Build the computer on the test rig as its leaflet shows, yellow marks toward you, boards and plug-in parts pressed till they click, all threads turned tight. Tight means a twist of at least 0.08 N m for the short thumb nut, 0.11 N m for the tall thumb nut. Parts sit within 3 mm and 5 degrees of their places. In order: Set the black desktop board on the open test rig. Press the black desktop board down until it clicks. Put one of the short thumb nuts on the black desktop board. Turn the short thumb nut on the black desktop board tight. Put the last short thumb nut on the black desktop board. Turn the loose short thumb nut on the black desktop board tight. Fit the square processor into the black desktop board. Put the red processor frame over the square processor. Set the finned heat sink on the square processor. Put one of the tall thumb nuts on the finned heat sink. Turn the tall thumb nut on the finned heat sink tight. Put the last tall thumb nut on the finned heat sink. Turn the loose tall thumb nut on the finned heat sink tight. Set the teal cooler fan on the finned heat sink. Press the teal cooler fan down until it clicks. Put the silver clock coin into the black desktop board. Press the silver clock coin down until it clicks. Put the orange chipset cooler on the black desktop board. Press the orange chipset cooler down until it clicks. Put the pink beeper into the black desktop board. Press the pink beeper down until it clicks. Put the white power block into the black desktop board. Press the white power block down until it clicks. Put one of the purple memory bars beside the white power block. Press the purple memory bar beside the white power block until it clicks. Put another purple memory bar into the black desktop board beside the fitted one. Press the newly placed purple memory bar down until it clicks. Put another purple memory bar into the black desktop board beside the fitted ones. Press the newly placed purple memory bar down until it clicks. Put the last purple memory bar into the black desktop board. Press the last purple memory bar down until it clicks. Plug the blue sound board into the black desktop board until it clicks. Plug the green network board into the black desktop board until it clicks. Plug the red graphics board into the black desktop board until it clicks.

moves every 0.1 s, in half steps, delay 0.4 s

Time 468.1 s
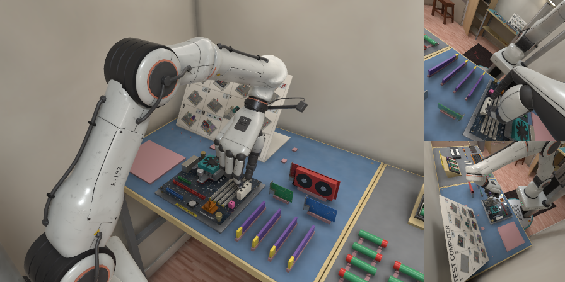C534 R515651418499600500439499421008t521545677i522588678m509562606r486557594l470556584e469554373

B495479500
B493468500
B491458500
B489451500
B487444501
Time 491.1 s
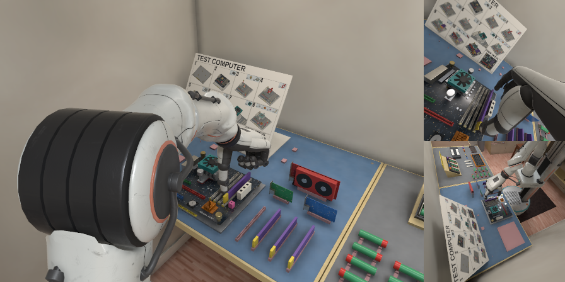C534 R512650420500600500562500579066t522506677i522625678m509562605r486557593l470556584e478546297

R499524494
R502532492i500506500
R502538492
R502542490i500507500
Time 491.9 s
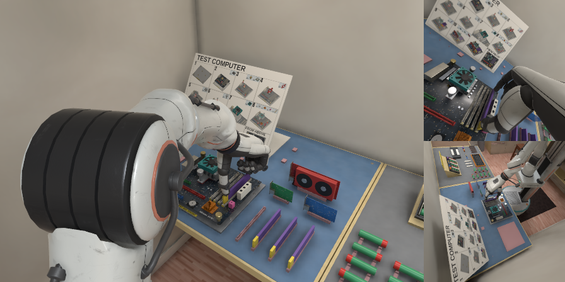C534 R511654420499600501561500579060t521510676i521621678m509562605r486557594l470556585e478546299

R502540492t500496501i500506500
R502530492t500489501i501513500
R501516494t500481500i501521499
R501502496t501476498i502523498
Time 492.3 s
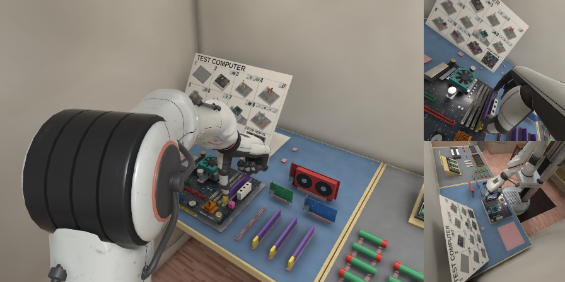C534 R511654420499600501561500579060t521511676i521622678m509562605r486557594l470556585e478546299

R501486496t501477497i500506499
R500470498t501490498i500496501
R500472498t500504500i499493501
R500486498t500509502
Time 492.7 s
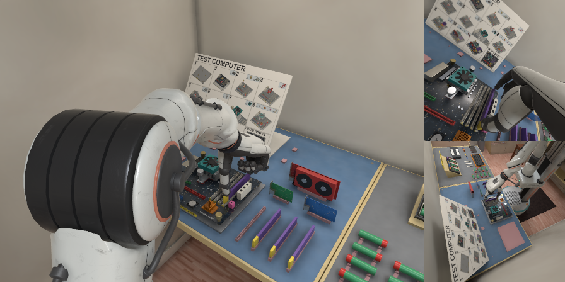C534 R511655420498600499562502579079t521500678i522639678m509562605r486557594l470556585e478547299

R500494500
hold
Rt499502500
R501496496t500498499i500503500
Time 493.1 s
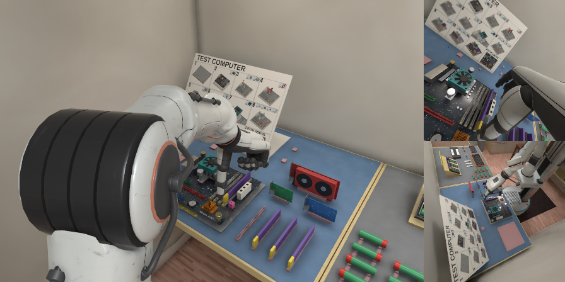C534 R512650420500600500562501579088t522490676i522638678m509562605r486557594l470556585e478546297

R501480496t500492499i500509499
R504466493t500489499i500510499
R515468470
R531482443
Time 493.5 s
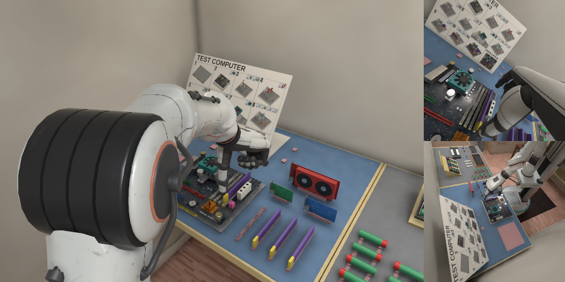C534 R512650420500600500562500579083t521495677i521638678m509562605r486557594l470556585e478546297

R544502422
R548518412
R548526412
R549526415
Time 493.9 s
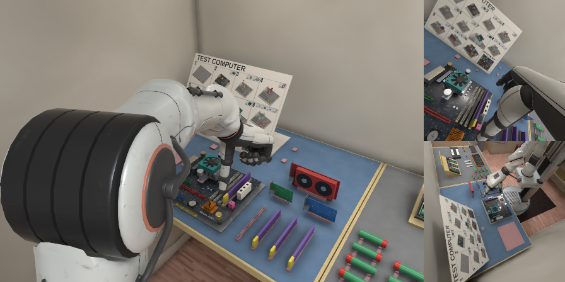C534 R515645414500600500562500579098t522485675i521647677m509562605r486557594l470556585e478543291

R546526420
R538522430
R527514451
R518508465
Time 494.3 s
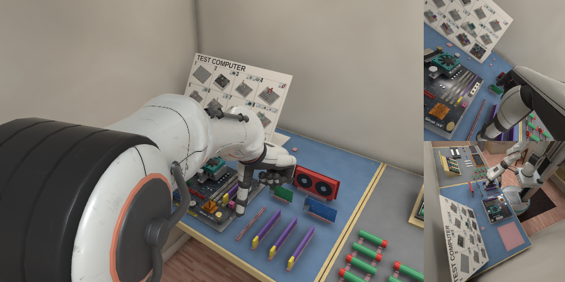C534 R526650396499600501561500579098t521484675i521647677m509562605r486557594l470556585e478539280

R508504483
hold
hold
hold
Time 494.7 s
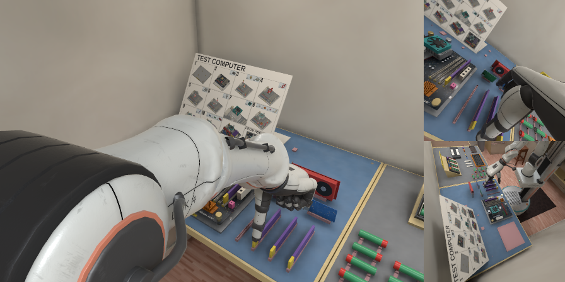C534 R533653385499600501561500579098t521484675i521646677m509562605r486557594l470556585e478538274

R500498498
hold
hold
hold
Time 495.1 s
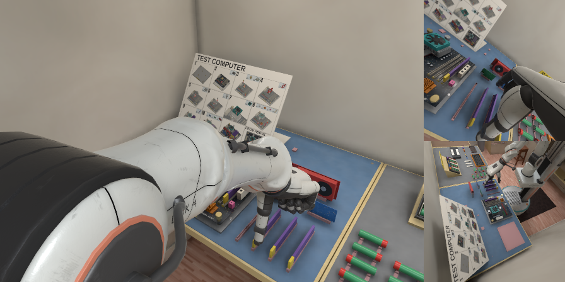C534 R533654384499600500562500579098t521484675i521646677m509562605r486557594l470556585e478538274

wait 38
R486508507
R474518515
R477530513
R486536507
R494534501
R498526500
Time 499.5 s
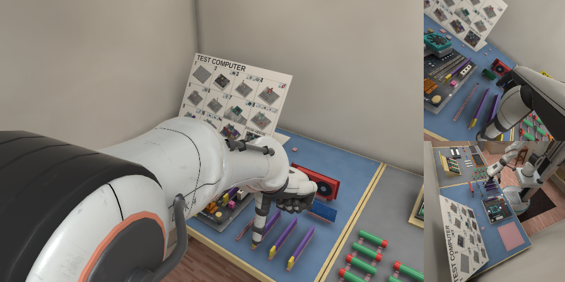C534 R530656386500600500562501579098t521484675i521646677m509562605r486557594l470556585e478538276

R500512498
hold
hold
hold
